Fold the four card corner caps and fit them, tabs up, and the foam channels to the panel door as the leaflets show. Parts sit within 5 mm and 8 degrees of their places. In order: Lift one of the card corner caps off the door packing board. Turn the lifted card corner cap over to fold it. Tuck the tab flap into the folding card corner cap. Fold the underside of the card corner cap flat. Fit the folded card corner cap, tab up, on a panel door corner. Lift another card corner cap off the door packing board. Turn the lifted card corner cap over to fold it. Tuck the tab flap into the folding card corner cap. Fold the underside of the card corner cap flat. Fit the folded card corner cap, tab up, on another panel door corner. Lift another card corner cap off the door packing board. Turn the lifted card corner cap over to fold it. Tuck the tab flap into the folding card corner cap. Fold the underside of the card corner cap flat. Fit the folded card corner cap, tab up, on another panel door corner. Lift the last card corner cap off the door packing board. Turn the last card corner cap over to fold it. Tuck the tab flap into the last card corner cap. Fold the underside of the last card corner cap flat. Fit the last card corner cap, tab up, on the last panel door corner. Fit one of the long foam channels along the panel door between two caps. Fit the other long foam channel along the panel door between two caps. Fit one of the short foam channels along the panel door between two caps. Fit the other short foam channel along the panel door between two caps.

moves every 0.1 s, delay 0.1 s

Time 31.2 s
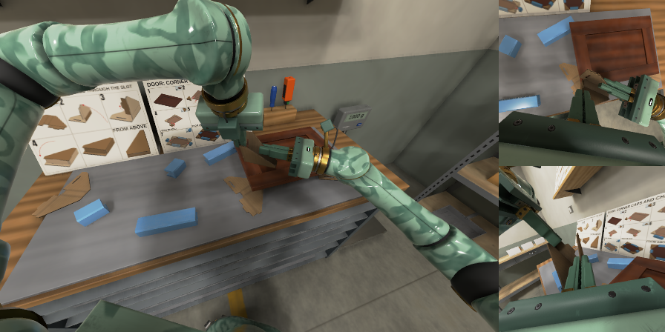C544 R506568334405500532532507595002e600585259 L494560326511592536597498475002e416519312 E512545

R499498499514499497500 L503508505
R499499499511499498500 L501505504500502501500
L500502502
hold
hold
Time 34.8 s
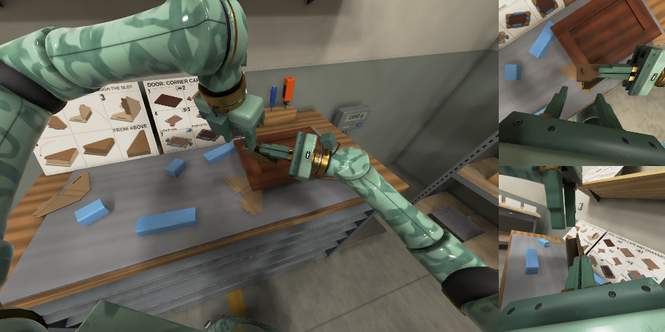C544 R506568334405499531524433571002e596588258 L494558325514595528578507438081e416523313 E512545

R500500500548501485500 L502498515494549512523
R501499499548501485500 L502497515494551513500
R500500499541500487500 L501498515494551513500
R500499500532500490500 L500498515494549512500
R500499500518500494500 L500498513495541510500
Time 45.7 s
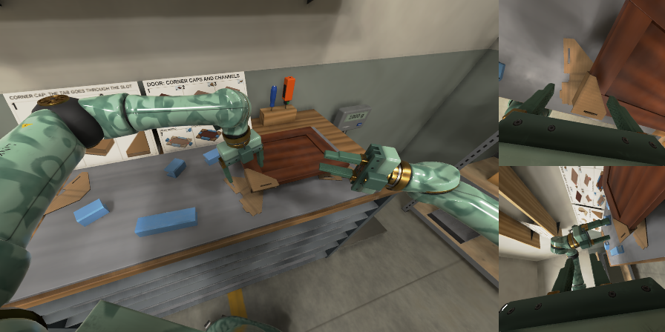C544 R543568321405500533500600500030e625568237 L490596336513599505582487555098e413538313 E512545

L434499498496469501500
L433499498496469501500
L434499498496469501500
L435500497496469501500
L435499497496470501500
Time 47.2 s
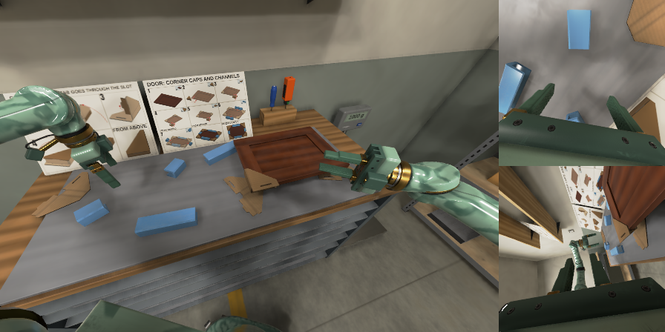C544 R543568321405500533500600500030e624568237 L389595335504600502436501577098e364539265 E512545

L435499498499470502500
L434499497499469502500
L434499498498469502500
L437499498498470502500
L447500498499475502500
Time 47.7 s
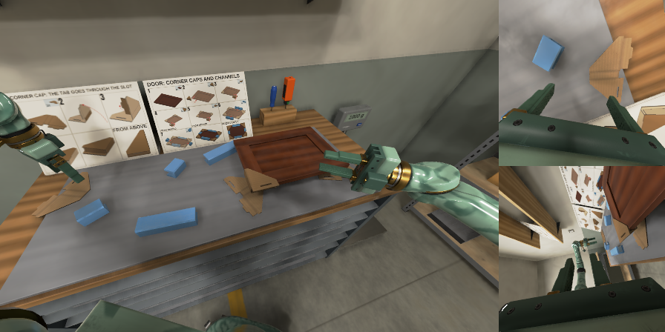C544 R543568321406500533500600500030e625568237 L355595335502600500405502532098e363539262 E512545

L459499498500481502500
L477499499500489502500
hold
hold
hold
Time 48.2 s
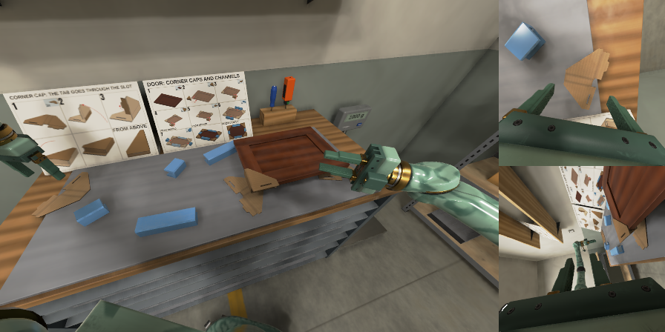C544 R543568321406500533500600500030e624568237 L344595334500600500401500514098e364539264 E512545

hold
hold
L500499500
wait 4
L500500500
L500500501
hold
hold
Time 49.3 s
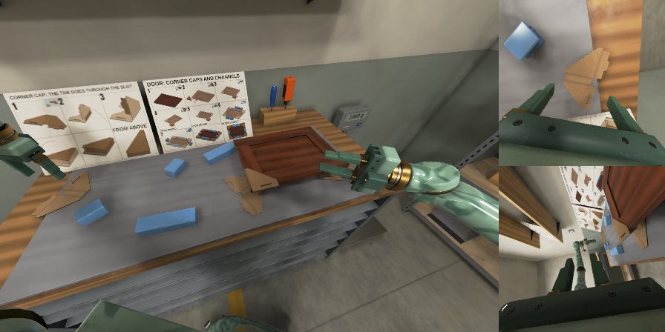C544 R543568321405500533500600500030e624568237 L344595335500600500401500514098e364539265 E512545

hold
L501512500
L502526501
L503539501501500499500
L504544502
L503539501
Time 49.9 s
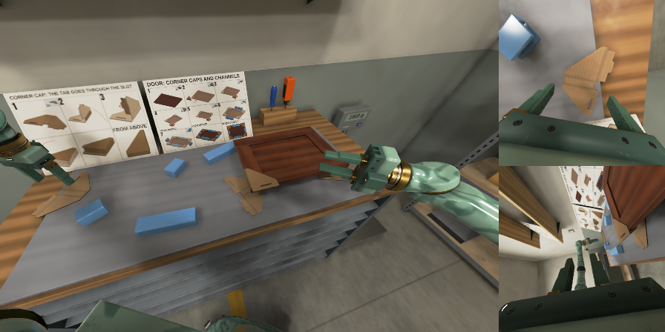C544 R543568321406500533500600500030e625568237 L345607335501600500401501514098e365541267 E512545

L502531500
L501520500
L500512500
L500506500
hold
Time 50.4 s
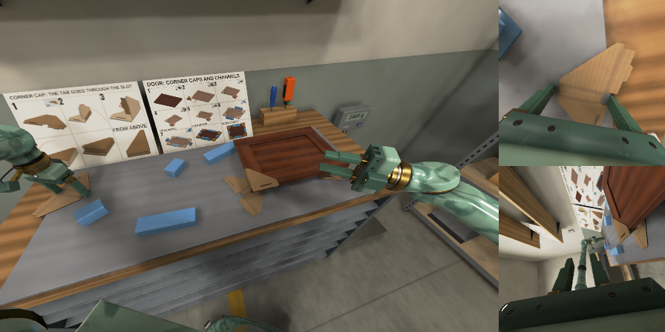C544 R543568321406500533500600500030e625568237 L346620336501600501401501514098e366543269 E512545

hold
hold
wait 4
L500500500500500500479
hold
hold
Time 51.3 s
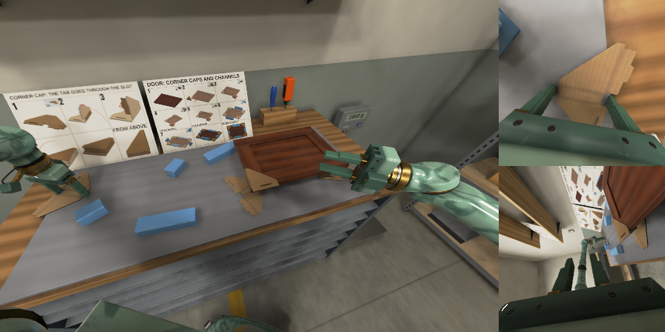C544 R543568321405500533500600500030e624568237 L346620336500600501401500514082e366543269 E512545

hold
L500497499500500500494
L500483499
L501465500
L506450499500500499500
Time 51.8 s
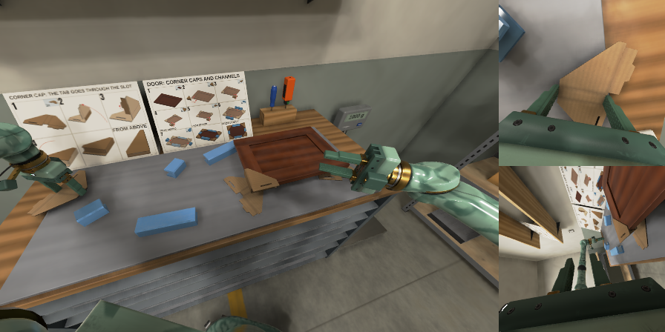C544 R543568321405500533500600500030e625568237 L346613336500600501401500514082e365541267 E512545

L514444499500501499500
L532455497
L550470495499502500500
L562480495499503500500
L565485494
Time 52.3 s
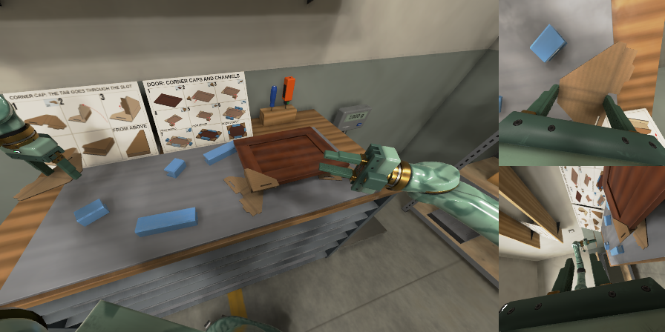C544 R543568321405500533500600500030e624568237 L365593334500600502401499517082e363539260 E512545

L565489494499502499500
L566489494499502499500
L567489494499503499500
L567489494
L567489494499502499500
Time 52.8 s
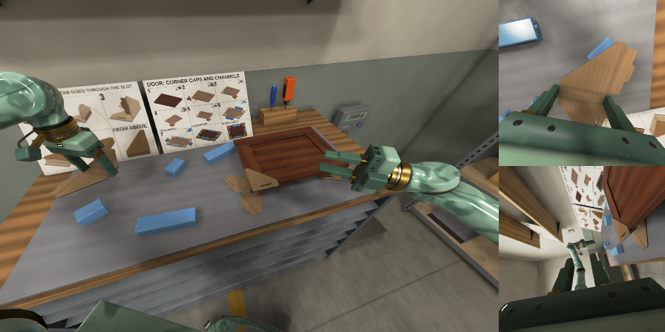C544 R543568321405500533500600500030e624568237 L398587330500600501402499520082e364538266 E512545

L567488494499503499500e512495531
L566489494e515491534
L566488494500502499500
L567489493500502499500
L566488494499503499500
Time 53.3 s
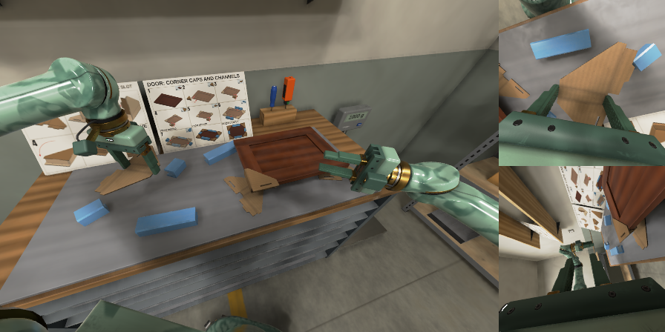C544 R543568321405500533500600500030e624568237 L432581327500600501403500524082e374535283 E512545

L567488493499503499500
L566488493500502499500
L567488494500502499500
L566489494500502499500
L566489493500503499500
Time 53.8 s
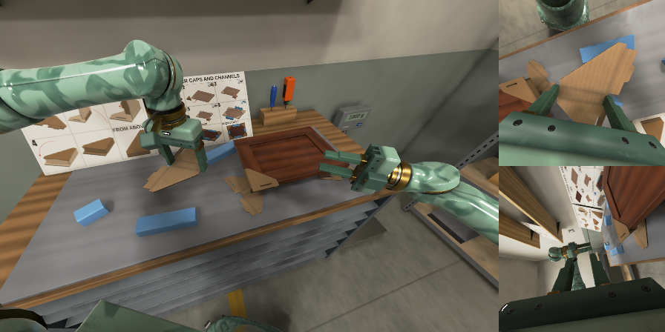C544 R543568321405500533500600500030e624568237 L466575324500600500404500528082e396527304 E512545

R498500500 L566488493
R485500504 L566488494500502499500
R471500509 L564488494500502499500
R463500511 L555490495500502499500
R464500511 L543493496500502499500e540495506
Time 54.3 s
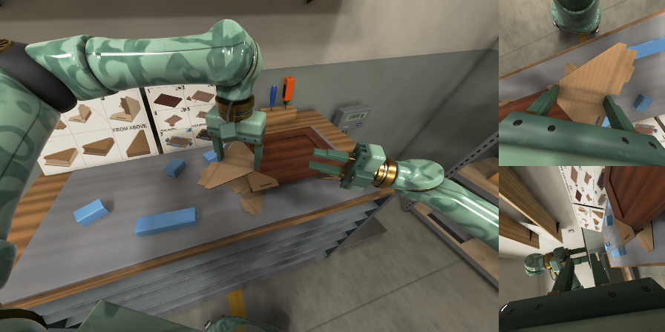C544 R533568324405500532500600500030e621570243 L498569320499600500405499531082e425519314 E512545

R477499506500500500500 L524496497e522500503
R491500502 L509498498e509503502
Le501503501
hold
hold
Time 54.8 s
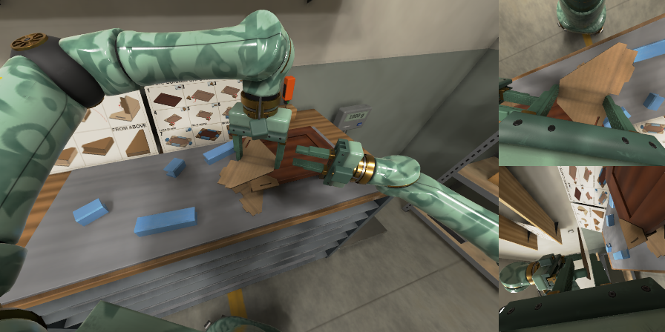C544 R527567326405500532500600500030e618571247 L504568319500600500405500532082e431519314 E512545

hold
hold
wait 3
B501498500
B503495500
B506492500
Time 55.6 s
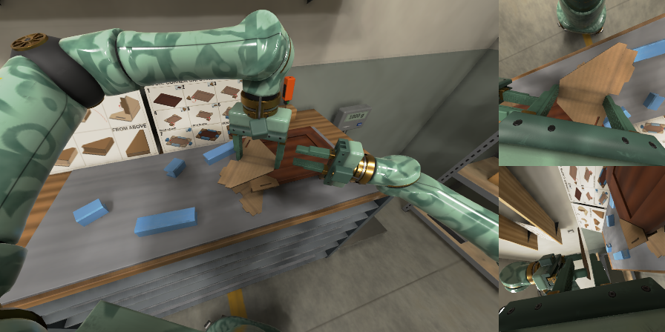C544 R527567326405500532500600500030e619571248 L504568319500600500405500532082e432519315 E512545

B509488499
B511485499
B513482500
B515478500
B517475500
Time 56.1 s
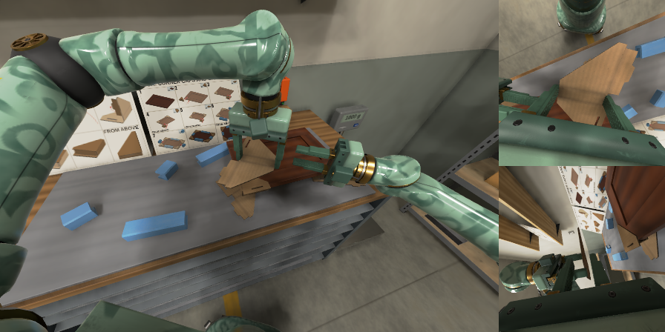C544 R527567326405500532500600500030e620571248 L504568319500600500405500532082e433519315 E512545

B519473499
B521470499
B522468500
B524466500
B525464499
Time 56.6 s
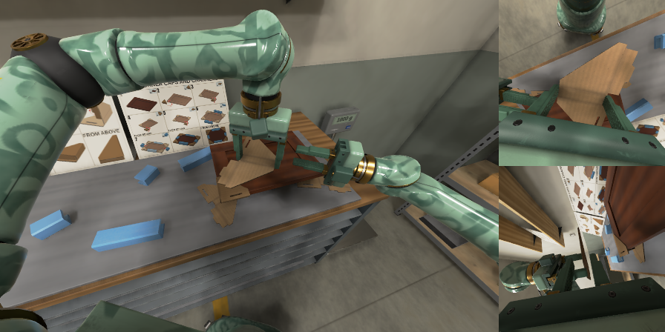C544 R527568326405500532500600500030e621571248 L504568319500600500405500532082e434519316 E512545

B526463499
B527462499
B527462499
B527461500
B527461500
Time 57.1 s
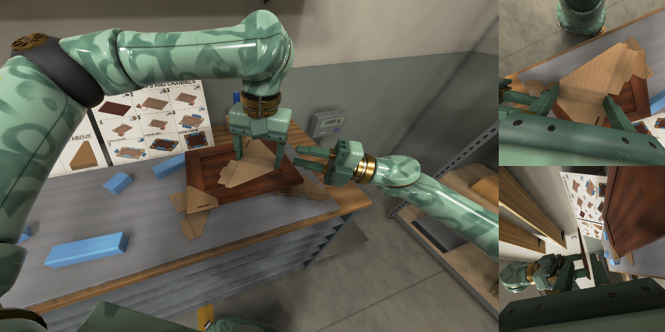C544 R527568326405500532500600500030e621571248 L504568319500600500405500532082e434519315 E512545

B527461499
B527462499
B527463499
B525464500
B524465500
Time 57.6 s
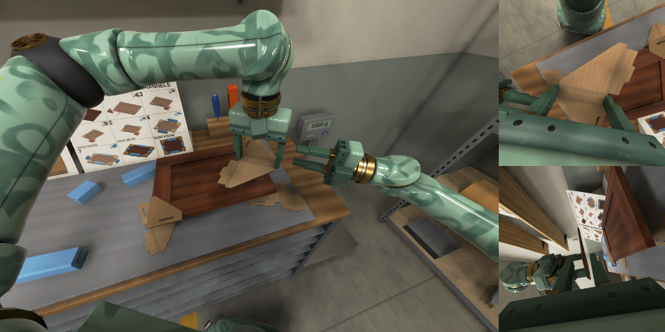C544 R527568326405500532500600500030e620571248 L504568319500600500405500532082e433519315 E512545

B522468499
B521471499
B519473500
B517476500
B515478499
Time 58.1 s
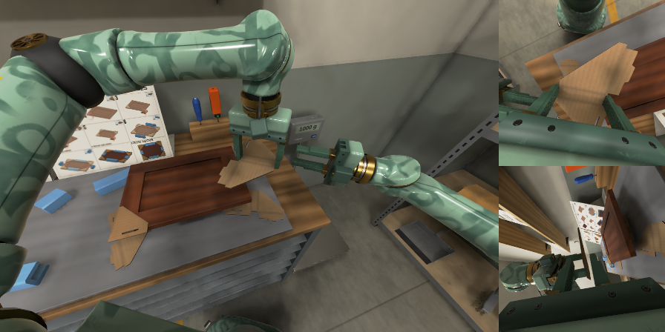C544 R527568326405500532500600500030e620571248 L504568319500600500405500532082e433519315 E512545

B513481499
B511485500
B508489500
B506492500
B503495500
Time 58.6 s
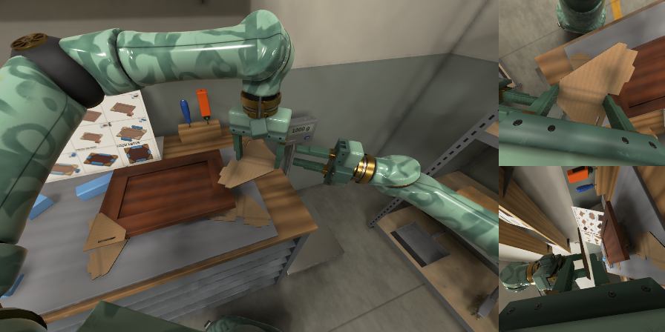C544 R527568326405500532500600500030e619571247 L504568319500600500405500532082e432519314 E512545

hold
hold
hold
hold
hold
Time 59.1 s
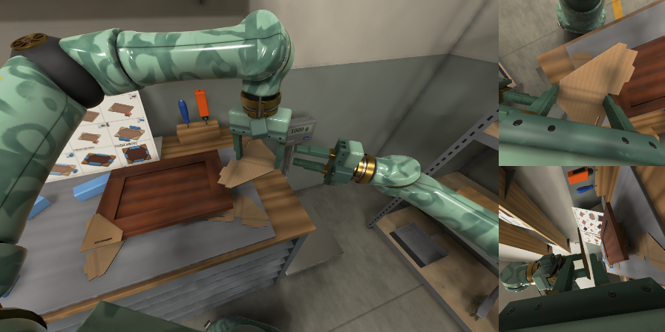C544 R527568326405500532500600500030e618571247 L504568319500600500405500532082e431519315 E512545

hold
hold
R489499503500500500492
R479498508499499499500
R470498511
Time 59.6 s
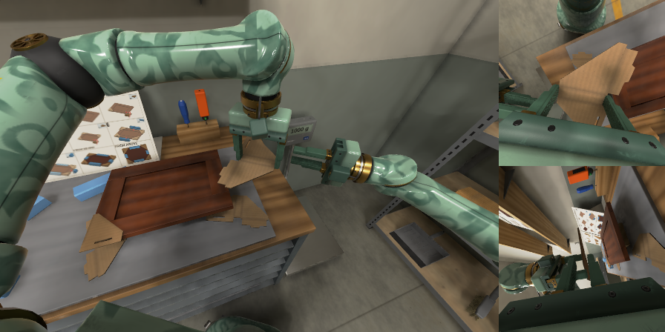C544 R523567328405500532500600499022e616571251 L504568319500600500405500532082e431519315 E512545

R467498512499499499500
R469499509
R472499508
R477500506
R483500505
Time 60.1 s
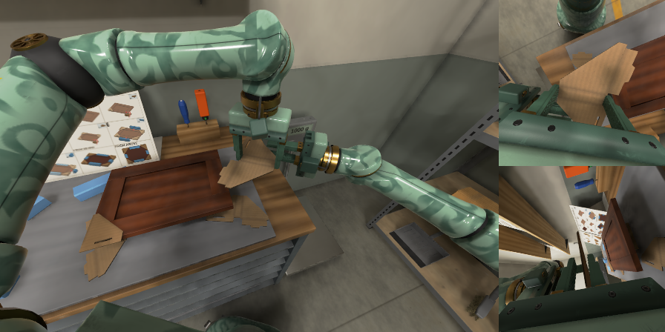C544 R508567333405501531501600498022e608571262 L504568319500600500405500532082e431519314 E512545

R491500502
R497500500500500500478
hold
hold
hold
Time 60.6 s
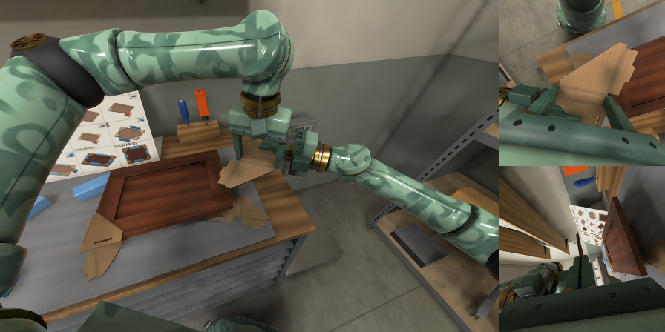C544 R506567334405501531501600498002e606571263 L504568319500600500405500532082e431519314 E512545

L500499499500500500514
hold
R500499500
L500500500
L500497500
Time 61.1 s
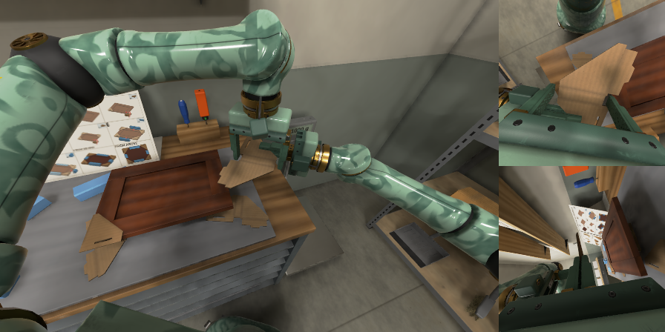C544 R506567334405501531501600498002e606571263 L504568319500600500405500532096e431519314 E512545

L500481500501500499500
L498462500504503499500
L490449501509517500500
L481445502514533502500
L475447503517542503500e479487491
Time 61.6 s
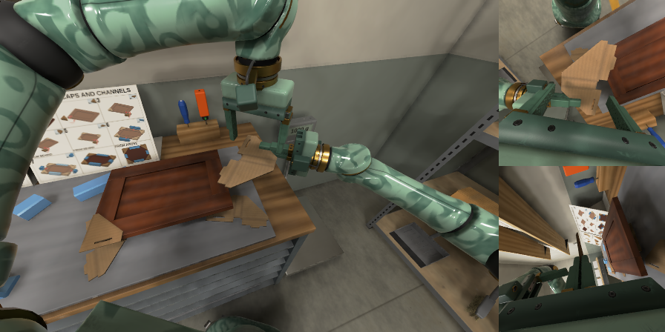C544 R506567334405501531501600498002e606571263 L500549320502599512415495553096e428508311 E512545

R500500499498500500500 L474451504518547504464e475496493
R500500499487500503500 L477458503517549506500e477503496
R500499500475500508500 L481466502515549508500e480501495
R500499500463501512500 L488477501512549511500e486498495
R500500499456501513500 L495489501509549515500e493498497
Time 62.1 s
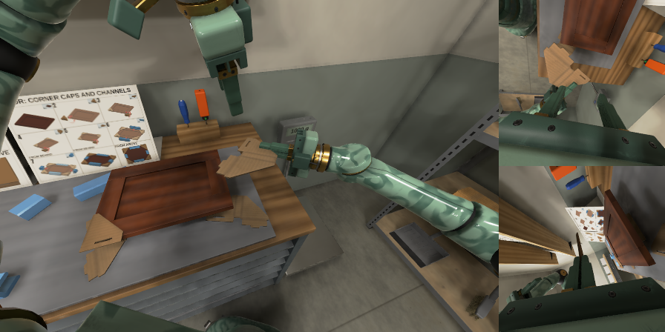C544 R506567334405501531490594466002e607569264 L490529322512594533487468594060e417508308 E512545

R500500499453501514500 L499495500507548517500e500498499
R501499500453500514500 L500497500507548518500e500498499
R500499500460500512500 L500498499507548517500e500498499
R500499500470500509500 L500498499506548517500e499498499
R500499499483501505500 L500498499506548518500e501499500
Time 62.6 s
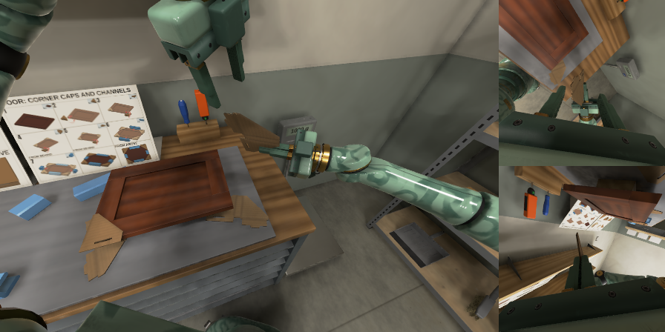C544 R506567334405501531473541413002e609562265 L489528322513593534571468562060e416507307 E512545

L500498499507549518500e501500500
R500500499499500500500 L500498500507549518500e500500500
L499498500507547517500e499499499
L500498499505541514500e500498499
L500499499504531511500
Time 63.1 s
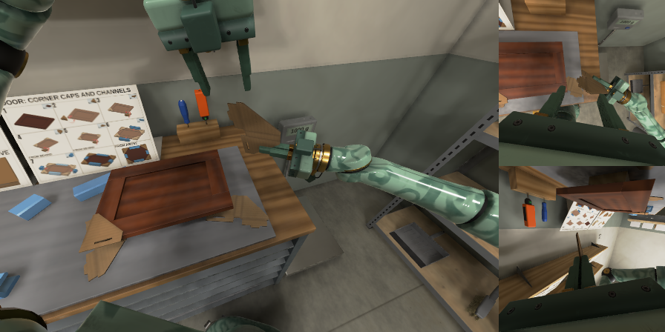C544 R506567334405502531472536411002e609562266 L489527322513593534597495478060e417506307 E512545

L500499500503518506500
hold
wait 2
L500499499
hold
hold
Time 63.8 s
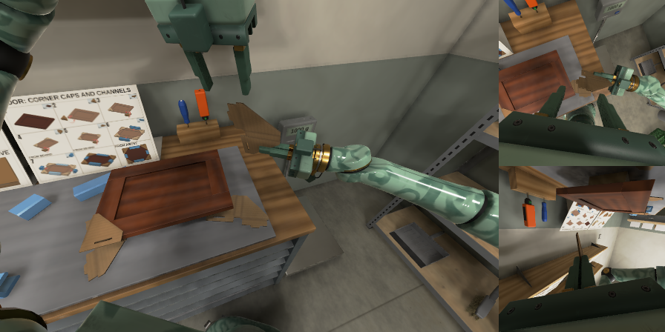C544 R506567334405502531472536411002e609562265 L489527322513593534595498468060e417507307 E512545

hold
hold
hold
L500500498
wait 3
L500501500498488496464
L500502501496475491500
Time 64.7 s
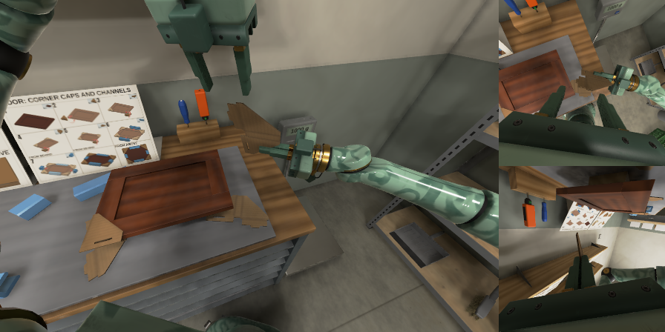C544 R506567334405502531472536411002e609562265 L489527321513593534595498470060e417506307 E512545

L500503501495463487500
L500504500494456484500
L499505500494453483500
L499505501493453482500
L500505501493454483500
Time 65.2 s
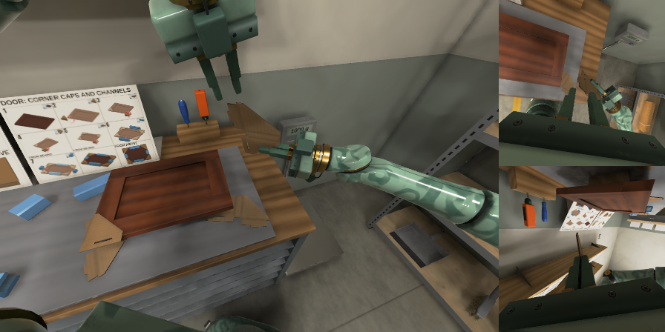C544 R506567334405502531472536411002e609562266 L489529322513593534587473541024e413500303 E512545

L500505501494454483500
L501508502495459485500
L501512504496468488500
L501515505497482493500
L502514505499493498476
